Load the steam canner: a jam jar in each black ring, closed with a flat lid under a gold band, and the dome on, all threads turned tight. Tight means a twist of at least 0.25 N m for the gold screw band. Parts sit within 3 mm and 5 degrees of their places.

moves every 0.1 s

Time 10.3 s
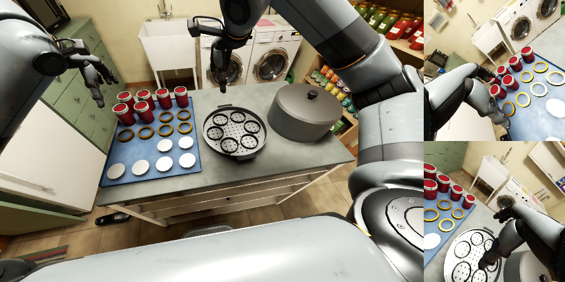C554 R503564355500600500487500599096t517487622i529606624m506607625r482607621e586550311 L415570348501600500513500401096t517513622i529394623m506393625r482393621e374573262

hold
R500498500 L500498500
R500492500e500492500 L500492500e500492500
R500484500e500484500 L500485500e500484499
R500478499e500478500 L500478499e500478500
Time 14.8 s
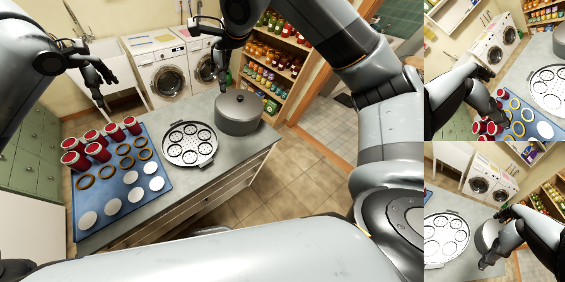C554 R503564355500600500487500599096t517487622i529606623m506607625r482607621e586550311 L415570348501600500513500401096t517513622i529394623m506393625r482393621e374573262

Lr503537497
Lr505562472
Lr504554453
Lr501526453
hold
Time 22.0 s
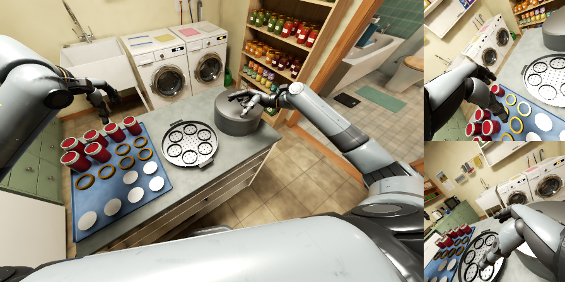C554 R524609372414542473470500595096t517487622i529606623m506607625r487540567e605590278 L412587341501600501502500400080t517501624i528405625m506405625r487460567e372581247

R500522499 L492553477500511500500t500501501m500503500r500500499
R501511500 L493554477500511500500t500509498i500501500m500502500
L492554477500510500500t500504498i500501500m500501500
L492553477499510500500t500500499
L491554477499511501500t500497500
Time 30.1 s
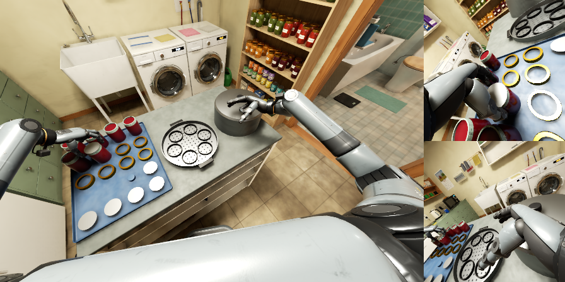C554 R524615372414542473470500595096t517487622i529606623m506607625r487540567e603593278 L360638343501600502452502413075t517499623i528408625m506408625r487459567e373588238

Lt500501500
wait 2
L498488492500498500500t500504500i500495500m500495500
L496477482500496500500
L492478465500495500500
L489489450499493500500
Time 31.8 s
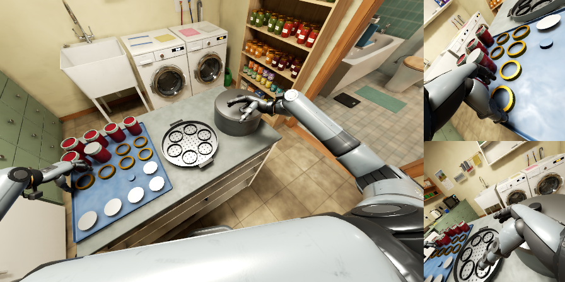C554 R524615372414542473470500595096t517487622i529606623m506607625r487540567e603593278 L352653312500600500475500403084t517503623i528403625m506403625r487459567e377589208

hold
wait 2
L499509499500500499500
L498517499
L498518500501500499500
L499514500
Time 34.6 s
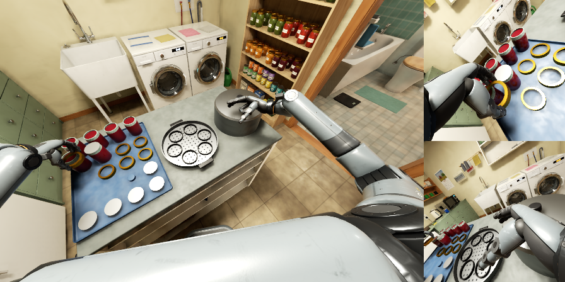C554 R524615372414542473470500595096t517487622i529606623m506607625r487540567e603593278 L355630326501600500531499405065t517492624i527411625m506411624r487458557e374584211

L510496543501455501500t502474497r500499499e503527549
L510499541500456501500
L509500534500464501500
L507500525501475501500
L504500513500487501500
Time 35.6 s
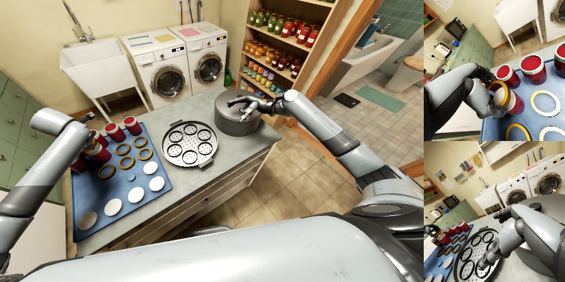C554 R524616372414542473470500595096t517487622i529606623m506607625r487540567e603593277 L360630343500600500583500444065t517492624i527411625m506411624r486458557e378596239

hold
hold
hold
L501511500501500499500
L501520500
L501519499501500499500
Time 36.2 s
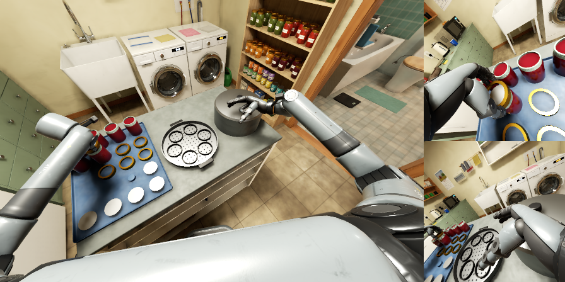C554 R524616372414542473470500595096t517487622i529606623m506607625r487540567e603593278 L360635343501600501583500444065t517492624i527411625m506411624r486458557e379598238

L500512499
L500509499
L500507500
hold
L500503500
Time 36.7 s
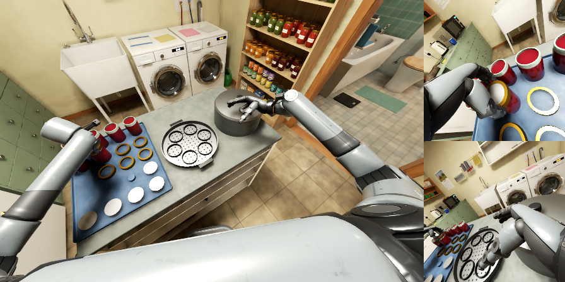C554 R524616372414542473470500595096t517487622i529606623m506607625r487540567e603593278 L360638344501600502583500444065t516492624i527411625m506411624r486458557e380599238

L500503500
Lt503473497
L500503500500501500500
L500503500500509500500
L500503499500518501500
L500503499500527501500e489485482
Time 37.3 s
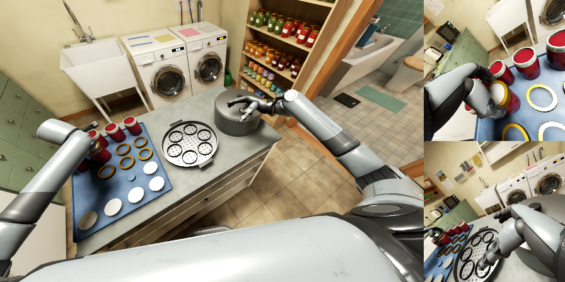C554 R524616372414542473470500595096t517487622i529606623m506607625r487540567e603593278 L360638344501600501575500433065t517492624i527411625m506411624r486458557e378598235

L500503499500534501500
L500503499500540500500
L499504499500544500500
L499504499500545500500
L499504498500545500500
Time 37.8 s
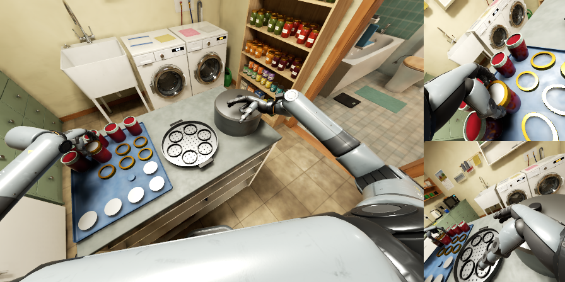C554 R524615372414542473470500595096t517487622i529606623m506607625r487540567e603593278 L360638344501600500510500401065t517492624i527411625m506411624r486458557e371584230

L498504499500545500500
L498504499500545500500
L499504499501545500500
L499504499501546500500
L499503500500546500500
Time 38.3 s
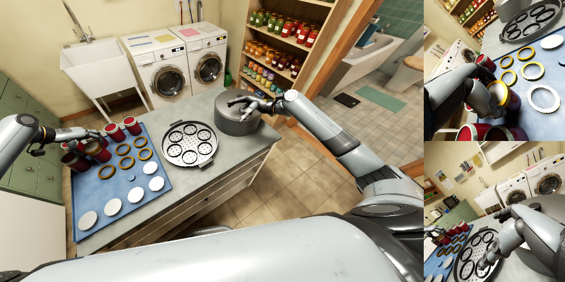C554 R524615372414542473470500595096t517487622i529606623m506607625r487540567e603593278 L359638343499600502433501426065t517492624i527411625m506411624r486458557e371582244

L500503500499546500500
L500504500499546500500t501472496i499514499m500515498
L500503500500544500500
L500503500500536500500
L500503500499525500500
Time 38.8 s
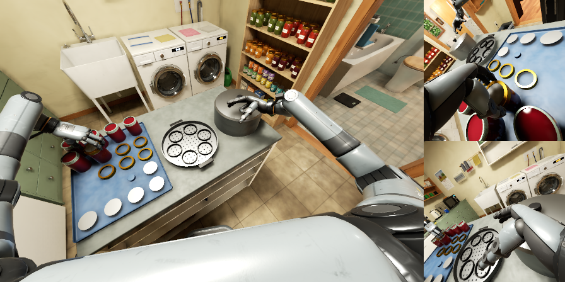C554 R524615372414542473470500595096t517487622i529606623m506607625r487540567e603593278 L359639344500600503400500495065t516492623i527412624m506411624r486458557e380578271

L500502499499514500500t502474497i499513500m500514499
hold
Lt502475497i499512500m500513499
hold
L502501500499499500500t502476498
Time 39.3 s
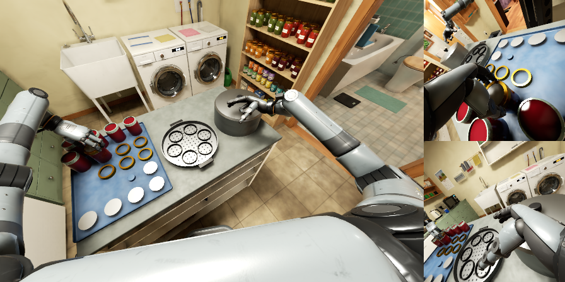C554 R524615372414542473470500595096t517487622i529606623m506607625r487540567e603593278 L359639344500600502400499507065t516493623i527412624m506411625r486458557e383576277

L510494501500492500500
L518485502500484499500t503476498i499511501m500512499
L526477502500477499500t503475497i499511500
L536474503501469500500t503473497i499512500m500513498
L544473504501464500500t502469495i499515499m500516497e482501446
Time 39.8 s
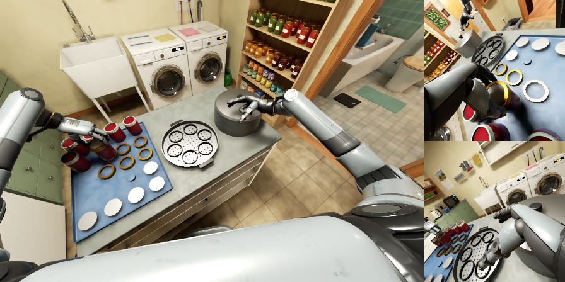C554 R524615372414542473470500595096t517487622i529606623m506607625r487540567e603593277 L373631344498600501406498466065t517493624i527412625m506411625r486458557e373581252

L548472504501460500500
L549473505501458499500
R494501498 L550475505501458499500t503470496m500515498
R483502494 L550475505502459499500t503471496i499513500e497498481
R474504491 L549476505502460499500t502473497m500513498e501506493
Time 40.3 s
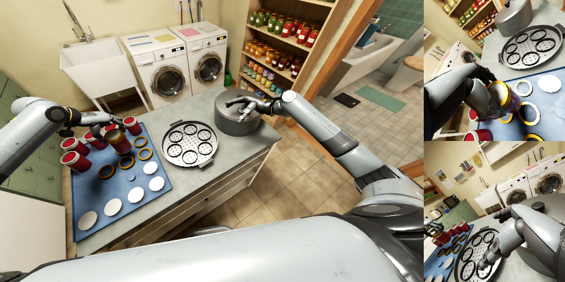C554 R520616371414542472470500595096t517487622i529606623m506607625r487540567e603593278 L396619346498600499449498414065t517493624i527412625m506411625r486458557e369578239

R470505489 L548476505502459499500t502479498i500509500m500510499r500499499e505511508
R467505488 L548477506501459500500t502478498i499510500m500511499
R464505487 L552480506501456500500
R461506486e495500509 L557483507501453500500t501476497i499512500m500513498
R464505488500500500500 L553488507502457500500t502473497i499513500m500514498
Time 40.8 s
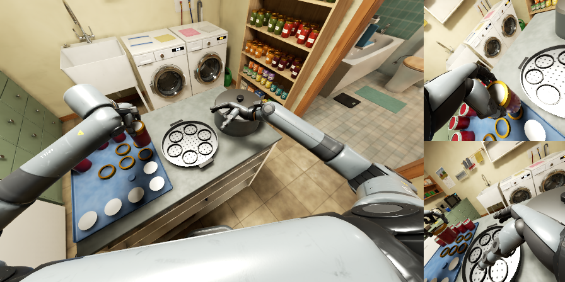C554 R501619365414542472470500595096t517487622i529606623m506607625r487540567e601594280 L423609348500600499528499404065t517493624i527412625m506411625r486457556e377587255

R472504491 L544493505501466500500t502472497
R477503491 L536496503500472500500i499514500
R478503490 L535497502500474500500m500515498e525489544
R478503491 L534497503500475500500e507448547
R478503492 L531497504500475501500t502471496e502424546
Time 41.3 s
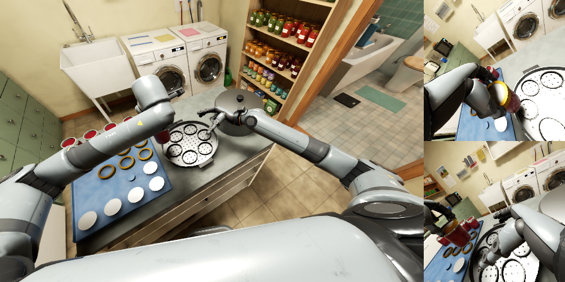C554 R488621360414542472469500595096t517487622i529606623m506607625r487540567e597596284 L445608350500600500574499433065t517493624i527412625m506411625r486457556e391583281

R479503493 L527498503500475500500t502470495i499515499e513427541
R479503493 L528498503500475499500t502469495i499515499m500516497e525442535
R478503492 L529497502500476499500e531454529
R478502491 L527496502500479500500t502471496i499514500m500515498e534464525
R485502494e491509500 L517497501500487500500e522480514
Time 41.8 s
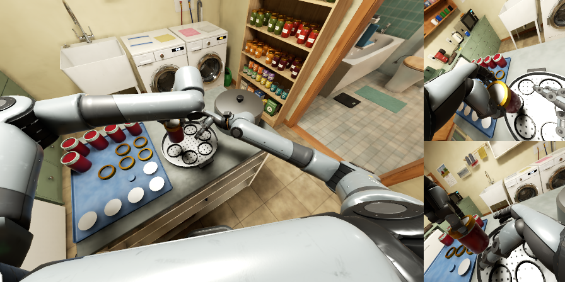C554 R475623356414542472469500595096t517487622i529606623m506607625r487540567e590602285 L459608351500600500596500471065t517493624i527412625m506411625r486457556e405554299

L506497500500495500500t502473497i499513500m500514498e508495504
Le501498501
hold
hold
hold
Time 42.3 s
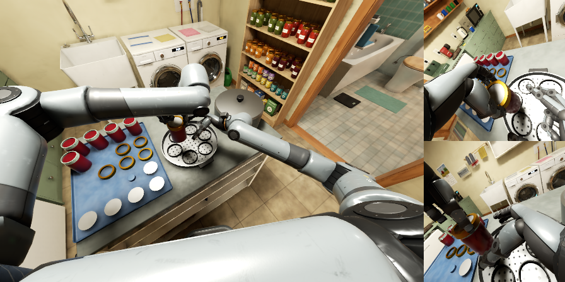C554 R474623356414542472470500595096t517487622i529606623m506607625r487540567e590602285 L461608351500600500597500476065t517493624i527412625m506411625r486457556e407552301

hold
hold
Lt502472496
L499498499
hold
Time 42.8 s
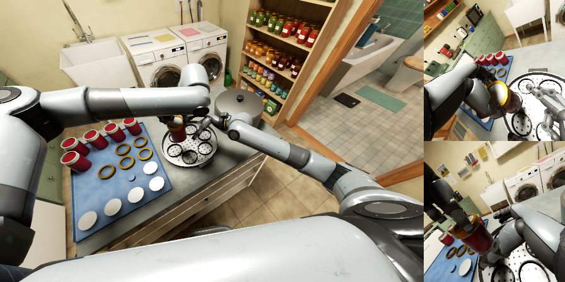C554 R474623356414542472470500595096t517487622i529606623m506607625r487540567e590602285 L461608351500600500597500476065t517493624i527412625m506411625r486457556e407552300

hold
R481502493500500501500t500502501i500498501m500498500
R463505487500500503500t500507502i499493501m500492500
R462505487500500503500t500511501i499489501m500488500 L499498499
R472503490501500502500t500510501i499488500m500488500
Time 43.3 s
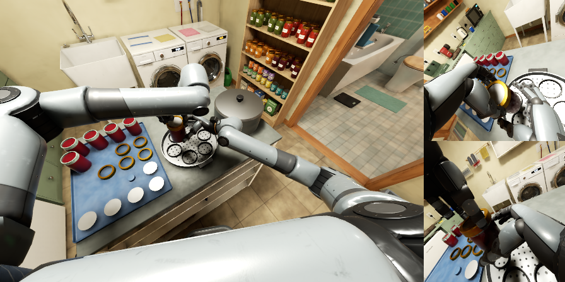C554 R463624353413540472469499595088t517494624i528598625m506599625r487540567e581609284 L461608351500600500597500476065t517493624i527412625m506411625r486457556e407552300

R485501494t500512500i499489500m500488500
R496500498t500512500i499488500m500488500
Rt500512500i499489500m500488500
Rt500501500i500495500m500495500
Rt500505500m500498500
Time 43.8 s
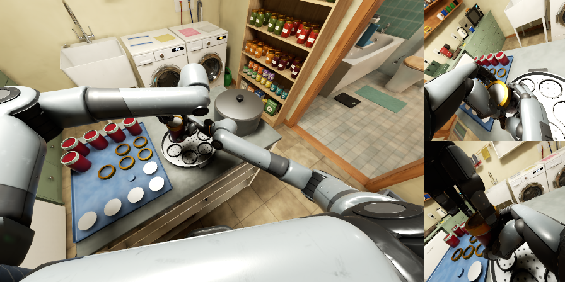C554 R459625351412539472469498595062t517506624i527584625m506585625r487540567e577612284 L461608351500600500597500476065t517493624i527412625m506411625r486457556e406552300

Rt501518499i500493500m500493499r500500498
Rt501531496i499487499m500487497r500500497
Rt502533495i499485498m500485497r500500497
Rt502534494i499483498m500483496r500500497
Ri499483498m500482496r500500497
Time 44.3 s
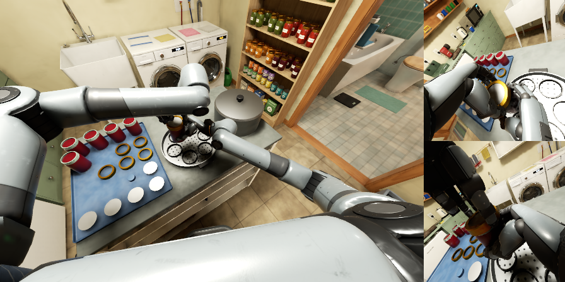C554 R459625351412539473469498595059t516509623i527583625m506584625r487540563e577612283 L461608351500600500597500476065t517493624i527412625m506411625r486457556e407552300

Rt503533494r500500497 L500498499500502500500
Rr500500497 L500498499500509500500e495486497
Rt503532495m500483497r500500497 L500498500500518500500e491474494
Rt503530495i499484498m500484497 L500498499500527500500e487471490
Rt503529496r500501498 L500498499500534500500
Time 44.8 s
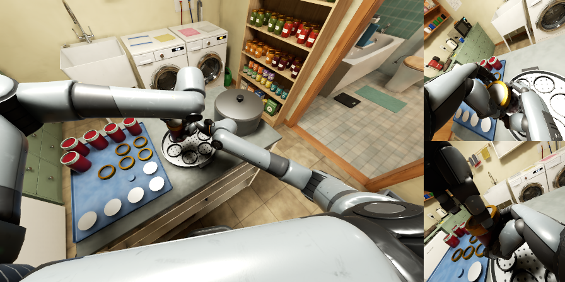C554 R459625351412539473469498595059t517509624i527583625m506584625r487540559e577612283 L461608351500600500588500453065t517493624i527412625m506411625r486457556e403544298

Ri499485498m500485497 L500498499499541499500
Rt502528496r500501499 L499498499499545499500
Rr500501499 L499499499499547500500
L499499499499547500500
L500499499500547499500
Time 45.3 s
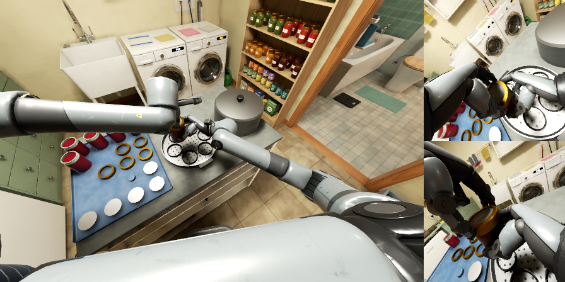C554 R459625351412539472469498595059t517509624i527583625m506584625r487542557e578612284 L461608351498600497525498403065t517493624i527412625m506411625r486457556e387541285

L500499499500548499500
L499499499499548500500e485492477
L499499500499546499500
L499498500500543499500
L499498501500540499500
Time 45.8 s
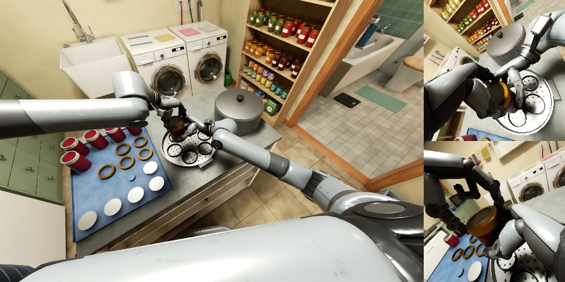C554 R459625351412539472469498595059t517509624i527583625m506584625r487542557e577612284 L460608350497600498442497418065t517493624i527412625m506411625r486457556e380538275

L499499501499538499500
L499499501499537500500t501473497i500513500e507498510
L500499501499538500500
Rt503527496r500501500 L500499501499542500500
L500499500498546499500e516517524
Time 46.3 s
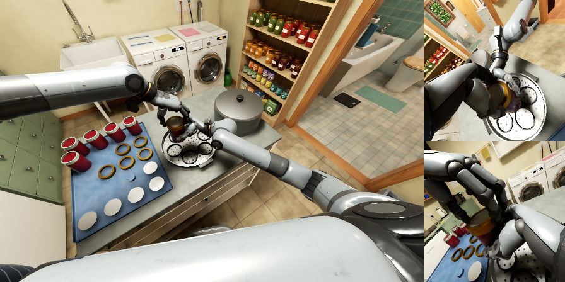C554 R459625352412539472469499595059t517509624i527583625m506585625r486542557e577612284 L460608351496600500403496478065t517493624i527411625m506411625r486457556e383540280

L500499500498547499500
L501499500498548500500
L501499500498548500500t501472496i500514500m500515498e532515531
L501499500498547500500
L502499499499544500500e534505525
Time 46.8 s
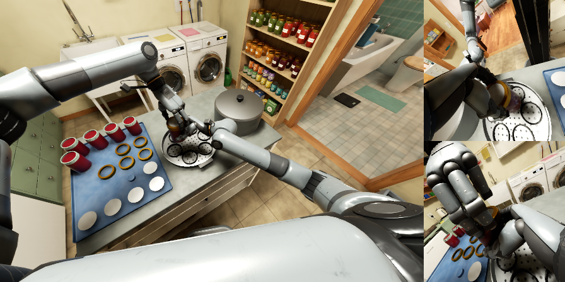C554 R459625351412539473469498595059t517508624i527583624m506584625r486543557e577612283 L460608351497600501421497561065t517492624i527411625m506411625r486457556e398548295

L501499499499540501500
L501499499499535501500
L501498499499528501500
L501499499499521501500
L500499499499515500500
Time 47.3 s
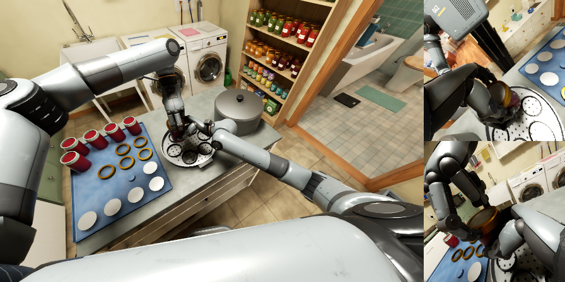C554 R459625351412539473470498595058t518508624i527582624m506584624r486543557e577612283 L460608351498600502468498595065t519493624i527411625m506411625r486457556e410550302

Rt501527496i499488499m500487498 L500499499500508500500t497471496i500515500
hold
Rt500526497
Ri499489500m500488499 Lt496471495i500515499
Rt499519498i500492500m500491499
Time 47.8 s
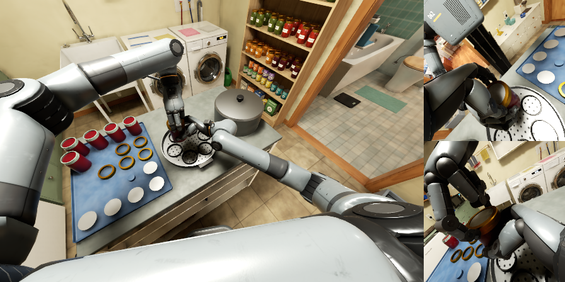C554 R459625352412539474471498596058t518508624i527581624m506583624r486543557e577613282 L460608351498600501473498596065t520493624i527411625m506412625r486457556e411550302

R501499499t500507500i500497500m500497500 Lt495471496i500515500
Rt500499500i500501500m500501500 Li500514500m500514498
R502499500t500499500i500502500 L499499499t497473496i500513500
R504499500t500499500i500502500m500501500 Lt499474497i500512500m500514498
R517497505t500499500i500502500m500502500 Lt502475497i500512500
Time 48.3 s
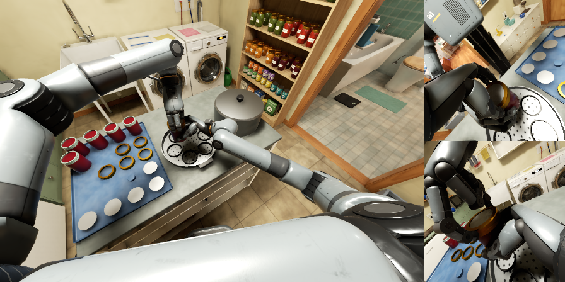C554 R460625352412539473470498595063t518505624i527584625m506586624r486543556e578612283 L460608351498600502474498596065t513492623i527412625m506410625r486457556e411550302

R531495510t500496500i501507500m500505500r500499502 L501499501500499500500t503476497i500512499m500514498
R546494515499500499500t499491499i501513499m500511500r500499505 L502504511500488500500t505476497i500511499e505502502
R555493517t499487499i501513500m500514500r500499505 L504510522500476500500i500511500e510504504
R559492520500500499500t499486498i501512499m500516500r500499505 L505516532500464500500e512508504
R559491520500499499500i501507500m500510500r500499505e519480499 L505519538500457499500t503477498i500511500m500513499e512512504
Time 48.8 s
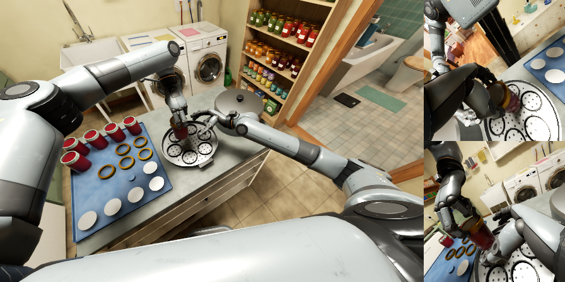C554 R484622360412540473470499596094t517491623i528600624m506602624r487542562e596596285 L461613360497600500444498583065t515493623i527412625m506411625r486457556e415553304

R558491519500499499500r500499504e519487488 L505520541501454499500i500511500e510512503
R558492518500499499500i500503499r500499503 L505520541502453499500t503476498i500511500e507512503
R557491518500500498500 L506519540502453499500i500512500e502509500
R554493516 L506518538502456499500t503474497i500512500m499514498e500508499
R543494513 L505513530502466499500t503473497i500513500m499515498e499505499
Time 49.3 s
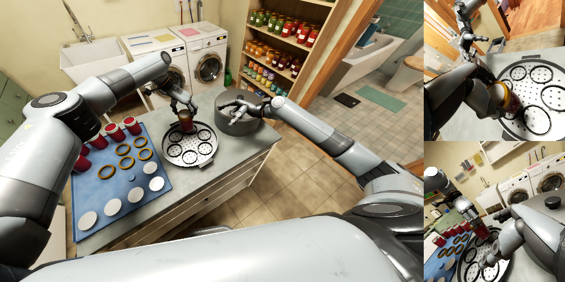C554 R515617369413542473470500596096t517487622i529602625m506607624r487540567e604591279 L465625381499600499401499512065t515493623i527412625m506411625r486457556e420559305

R529496509500499500500 L503508521502476499500t503472497i500514500m499515498e497502499
R514498504 L501503511502487499500t503471496i500514499
Li500514500m499515498
L500497500t504471496i500514500m499516498
Li500514500m499515498
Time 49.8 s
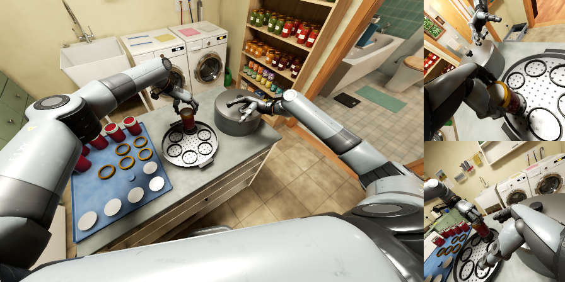C554 R523616372414542472470500595096t517487622i529602625m506607624r487540567e604590278 L466628387500600500401500490065t516493623i527412625m506411625r486457556e420560305

Lt504472496i500514499
Li500514499
hold
hold
Lt502473497i500513500m499514498
